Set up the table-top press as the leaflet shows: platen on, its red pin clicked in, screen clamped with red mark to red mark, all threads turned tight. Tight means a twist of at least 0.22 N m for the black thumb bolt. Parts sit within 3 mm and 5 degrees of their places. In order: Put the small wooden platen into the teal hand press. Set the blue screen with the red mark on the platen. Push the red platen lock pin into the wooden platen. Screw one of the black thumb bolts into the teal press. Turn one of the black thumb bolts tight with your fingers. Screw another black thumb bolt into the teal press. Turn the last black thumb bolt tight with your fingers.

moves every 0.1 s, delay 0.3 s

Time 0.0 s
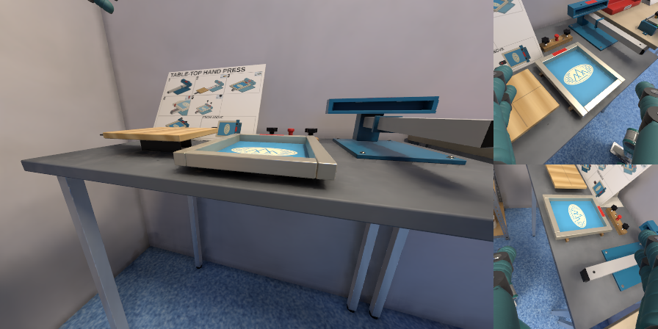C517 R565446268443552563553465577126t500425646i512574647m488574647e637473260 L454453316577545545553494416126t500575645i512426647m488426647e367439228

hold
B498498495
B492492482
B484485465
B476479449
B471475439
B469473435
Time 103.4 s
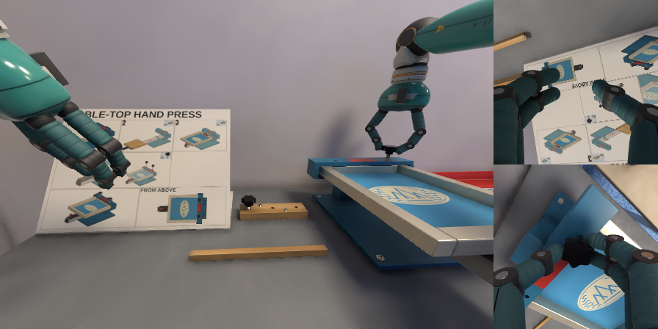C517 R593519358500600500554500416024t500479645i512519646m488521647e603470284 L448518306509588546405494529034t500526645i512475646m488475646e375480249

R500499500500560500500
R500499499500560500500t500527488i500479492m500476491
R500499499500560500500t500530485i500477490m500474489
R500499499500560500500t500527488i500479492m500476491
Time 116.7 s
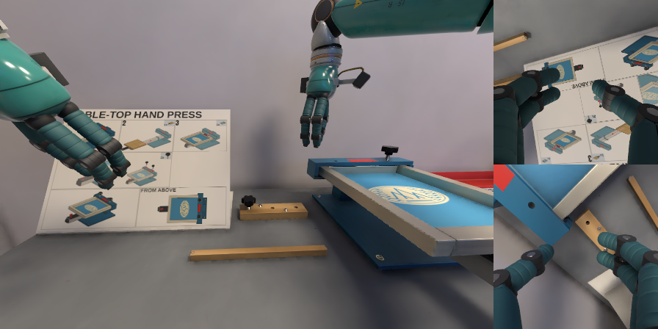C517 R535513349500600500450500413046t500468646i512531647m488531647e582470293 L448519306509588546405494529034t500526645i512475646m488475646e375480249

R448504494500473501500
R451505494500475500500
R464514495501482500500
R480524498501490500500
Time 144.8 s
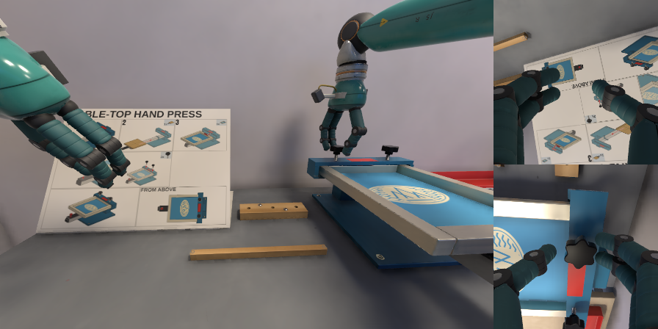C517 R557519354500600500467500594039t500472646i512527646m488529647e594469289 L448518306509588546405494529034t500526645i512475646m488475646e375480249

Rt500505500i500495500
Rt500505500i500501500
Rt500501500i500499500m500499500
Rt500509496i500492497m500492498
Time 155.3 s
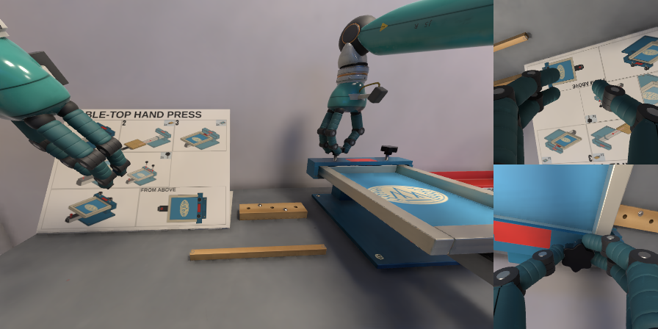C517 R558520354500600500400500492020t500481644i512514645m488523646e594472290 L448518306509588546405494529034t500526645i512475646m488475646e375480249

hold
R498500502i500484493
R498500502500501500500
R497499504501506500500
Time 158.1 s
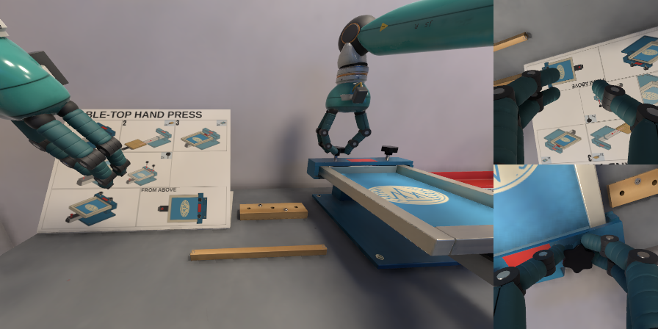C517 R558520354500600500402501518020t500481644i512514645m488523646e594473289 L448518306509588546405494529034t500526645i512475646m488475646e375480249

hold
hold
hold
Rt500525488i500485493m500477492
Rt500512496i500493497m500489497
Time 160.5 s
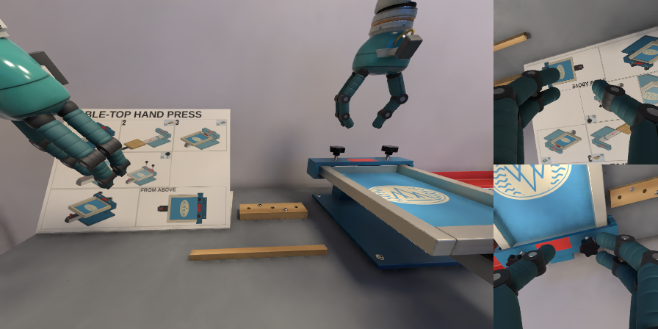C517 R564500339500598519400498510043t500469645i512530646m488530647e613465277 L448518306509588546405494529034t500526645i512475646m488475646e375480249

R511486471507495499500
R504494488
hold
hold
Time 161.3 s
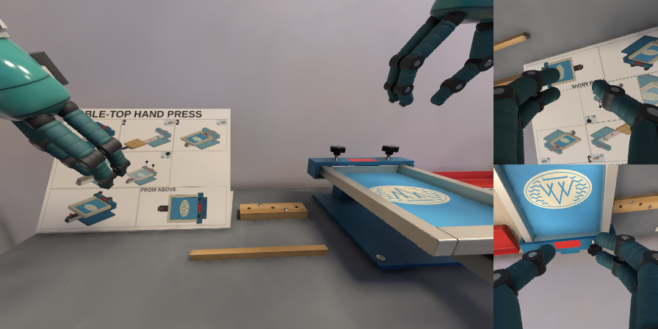C517 R570492323498594534400499499043t500469645i512530646m488530647e628459260 L448518306509588546405494529034t500526645i512475646m488475646e375480249

hold
hold
hold
hold
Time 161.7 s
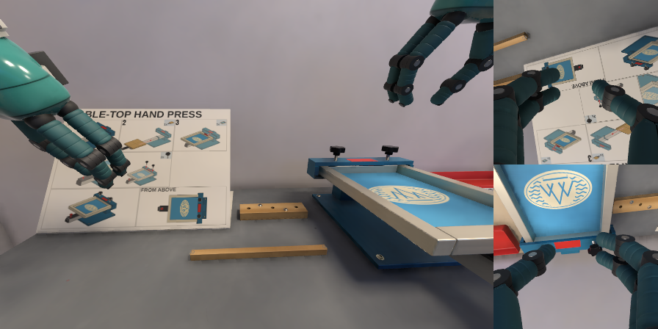C517 R570492323498594534400499499043t500469645i512530646m488530647e628459260 L448518306509588546405494529034t500526645i512475646m488475646e375480249

hold
hold
hold
hold
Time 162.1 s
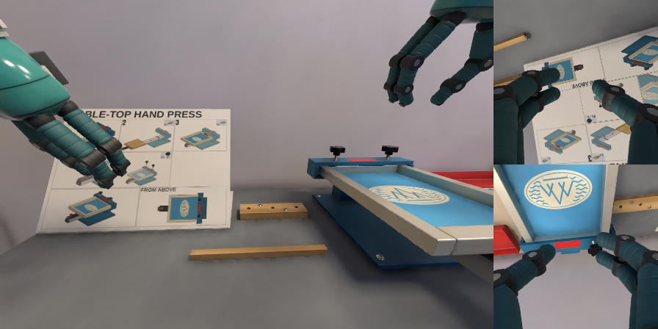C517 R570492323498594534400499499043t500469645i512530646m488530647e628459260 L448518306509588546405494529034t500526645i512475646m488475646e375480249

hold
hold
hold
hold
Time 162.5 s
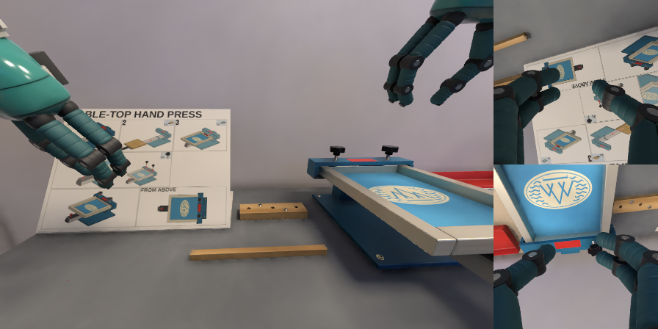C517 R570492323498594534400499499043t500469645i512530646m488530647e628459260 L448518306509588546405494529034t500526645i512475646m488475646e375480249

done
